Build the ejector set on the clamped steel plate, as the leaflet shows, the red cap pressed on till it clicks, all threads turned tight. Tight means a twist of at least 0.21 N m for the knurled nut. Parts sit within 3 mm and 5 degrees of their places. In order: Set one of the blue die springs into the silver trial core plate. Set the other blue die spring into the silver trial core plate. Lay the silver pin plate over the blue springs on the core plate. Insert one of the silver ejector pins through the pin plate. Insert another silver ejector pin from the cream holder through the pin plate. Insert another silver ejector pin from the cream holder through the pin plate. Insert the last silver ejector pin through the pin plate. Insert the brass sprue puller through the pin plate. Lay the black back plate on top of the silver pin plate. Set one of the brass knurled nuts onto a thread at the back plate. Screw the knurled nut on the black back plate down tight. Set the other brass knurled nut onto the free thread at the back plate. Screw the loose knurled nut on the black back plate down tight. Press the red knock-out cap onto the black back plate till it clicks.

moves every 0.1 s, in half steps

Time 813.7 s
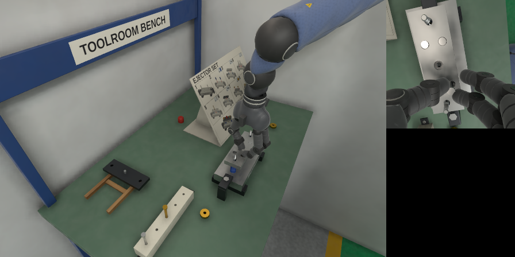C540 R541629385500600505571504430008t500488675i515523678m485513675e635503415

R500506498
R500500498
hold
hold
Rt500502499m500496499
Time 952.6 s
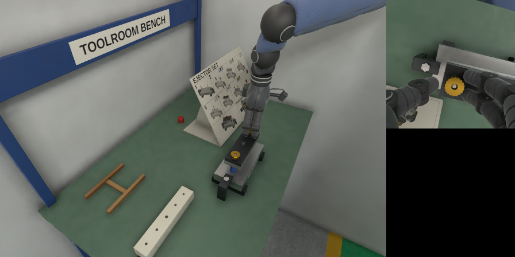C540 R550628409500600499466499406034t500472676i515528678m485528678e654511420

hold
hold
hold
R495496493t500504500i500496500m500495500
R493496492i500495500m500494500
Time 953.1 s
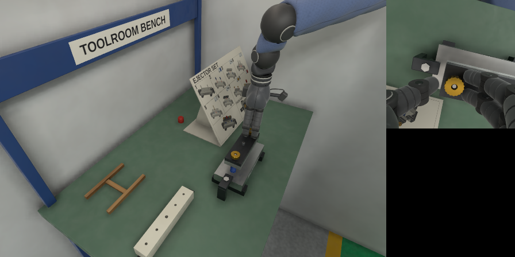C540 R550628409500600499466499406032t500472676i515527678m485527678e654511420

Rt500504500i500495500
R499498496500504500500t500504500i500495500m500494500
R501498496500516500500t500504500i500495500m500494500
R501496496502530500500t500499500i500495500m500494500
R501496496502546498500t500503499i500498499m500497499
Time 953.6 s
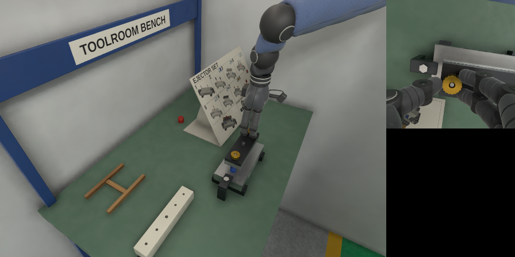C540 R550628408500600500454500411022t500476677i515520678m485520679e653511420

R500498498500560498500t500511496i500494497m500492496e501510504
R500498498500560500500t500518493i500490496m500487494
R503496497500550500500t500519492i500488495m500486494
R501496496500530500500t500515494i500490497m500489496
Rt500516494i500489496m500486495
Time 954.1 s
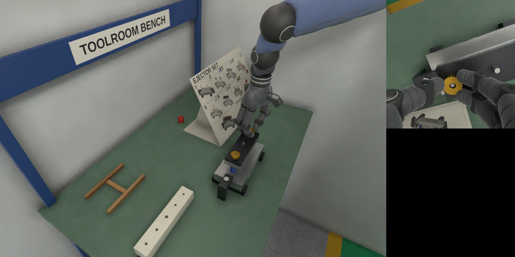C540 R550628408500600499420500440016t500480675i515518677m485519678e654514421

R498496498
hold
R498496498500506500500e500498500
R498496498502528500500
R498496498502548500500
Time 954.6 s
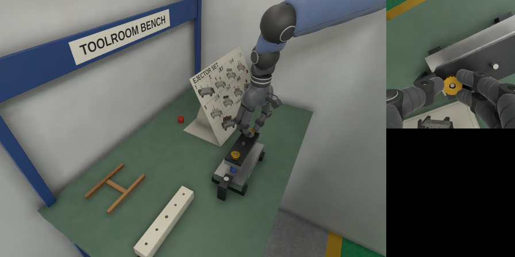C540 R550628408500600500412500453017t500479676i515517677m485520678e654513421

R498496498500536500500
Rt500517493i500492497m500483494
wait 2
Rt500509497i500497499m500491497
Rt500500501i500499500m500499500
Rt500498500i500502500m500501500
R497494503t500497500i500503500m500502500
R497476503t500497499i500505500m500504500e505490495
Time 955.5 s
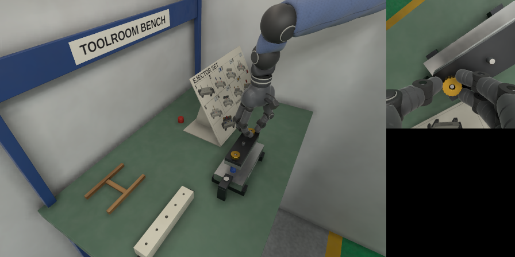C540 R550628407500600499407500462022t500476676i515518677m485523678e654514421

R492456500t500492500i500511500m500508500e502480490
R465454492503496503500t500492500i500513500m500508500e478476489
R433466489507492506500i500510501e451478491
R411490486513490513500e444490496
R403514485522486521500e453502500
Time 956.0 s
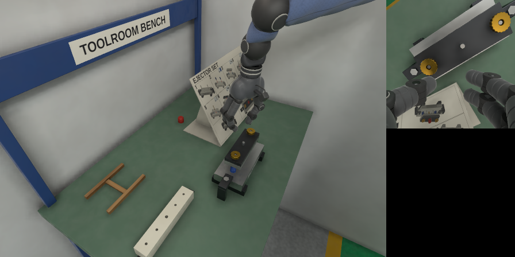C540 R537620407495600505409497458041t500468676i515531678m485531678e645508418

R407526486526484528500e462514504
R408528488528484533500e470522508
R407528494528482533500e467526509
R406530500526482530500
R406532508522482523500
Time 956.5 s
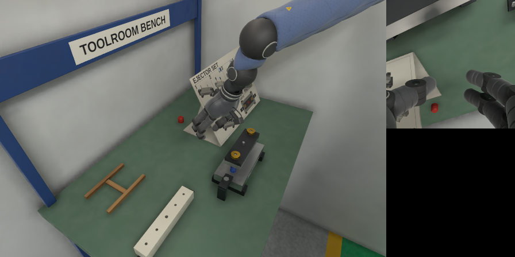C540 R509628406467591525419487442042t500468676i515531678m485531678e632512419

R406532516515480514500e449536507
R407530524508480502500
R408528535500482492500e433556508
R412528544492482482500
R417530551485482474500
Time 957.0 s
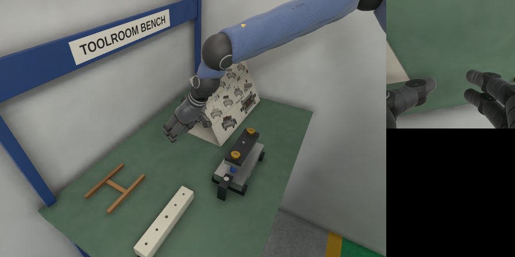C540 R484637415466592522430492429042t500467676i515531678m485531678e612522419

R421522550484484472500
R430520548484486472500e375524456
R439518546485488474500e374526448
R450516548488490479500e383534447
R458516550490492481500e386540442
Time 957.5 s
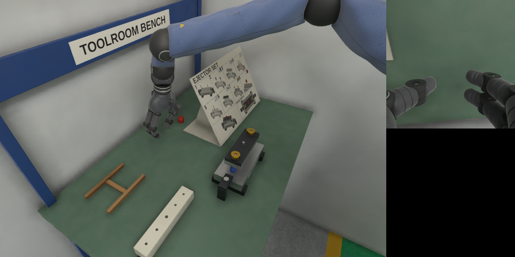C540 R465644429490599503439496421042t500467676i515531678m485531678e579528407

R477510556491492486500
R508504565494490490500
R532498570497494495500
R539498564500498498500
R539498556e506526511
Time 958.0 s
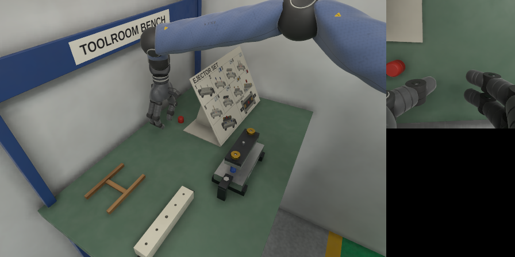C540 R468646447498600496444496417042t500467676i515531678m485531678e568535401

R538496551e507528514
R537498553
R537498553
R536498549
R530496541
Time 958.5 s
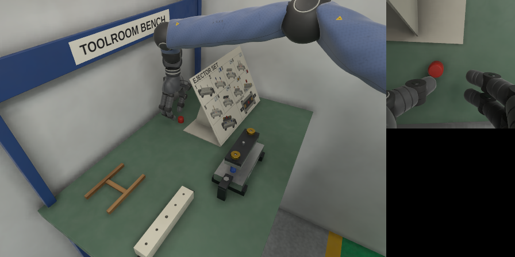C540 R478646462498600497444496417042t500467676i515531678m485531678e573538405

R521496527
hold
hold
hold
hold
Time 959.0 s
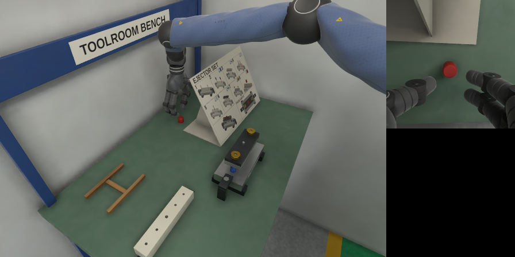C540 R480646466498600497444497417042t500467676i515531678m485531678e573538406

hold
hold
hold
R503496495
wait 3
R509510496
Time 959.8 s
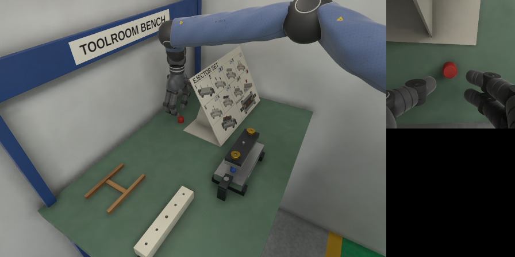C540 R481646466498600497444497417042t500467676i515531678m485531678e574538406

R515524495
R515534495
R509538496
R503532495
R501520494
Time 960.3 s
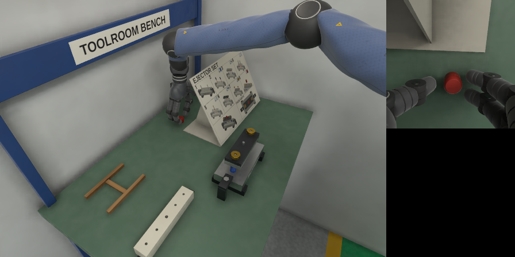C540 R483656465498600497444497417042t500467676i515531678m485531678e576542409

R501508494
hold
hold
hold
R500492498
R500488498
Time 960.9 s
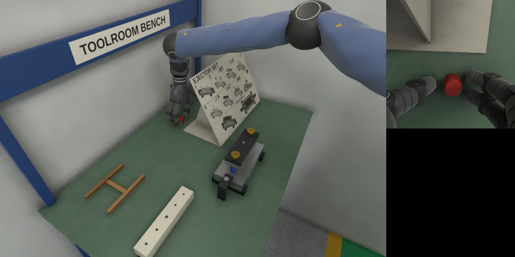C540 R483656465498600497444497417042t500467676i515531678m485531678e577543409

hold
hold
hold
Rt500504500i500495500m500494500
hold
Rt500504500i500495500m500494500
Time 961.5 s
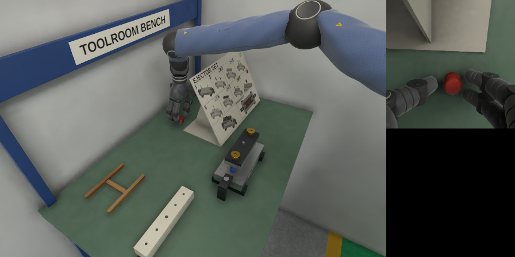C540 R483655465498600497444497417035t500470676i515528678m485528678e577543409

Rt500504500i500495500m500494500
Rt500504500i500495500m500494500
Rt500504500i500495500m500494499
Rt500504500i500495500m500494499
Rt500504500i500495500m500494500
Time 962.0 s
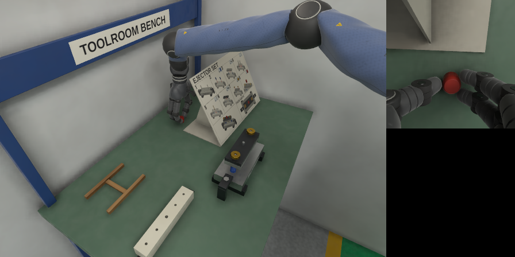C540 R483655465498600497444497417022t500476676i515521678m485519678e577543409

Rt500504500i500495500
Rt500499500i500495500m500501500
Rt500504499i500497499m500497499
Rt500512496i500492497m500491497
Rt500515495i500491496m500489496
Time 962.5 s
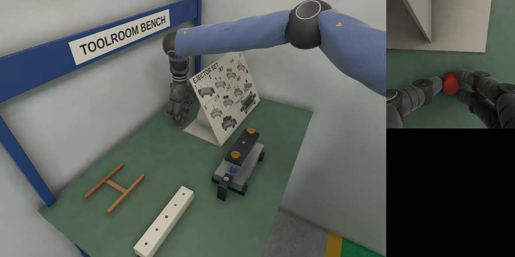C540 R483655465498600497444497417018t500477677i515518678m485517678e577543409

hold
R499486494t500514495i500490496m500489496
R496470491
R490464479
R480474463
